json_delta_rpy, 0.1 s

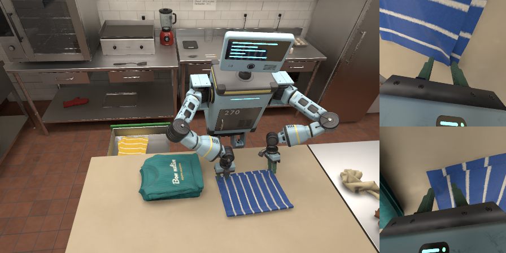R 374 -139 857, 2 0 -100, -6 100 0, 43. L 342 184 856, 39 10 -92, -92 -5 -39, 43. Base. Camera 1169 -465 2004, -74 11 -67, 12 99 3

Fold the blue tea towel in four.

{"right": {"position": {"x": -0.8, "y": -2.0, "z": 3.0}, "grip": 0.41}, "left": {"position": {"x": -2.4, "y": 0.4, "z": 3.1}, "grip": 0.41}}
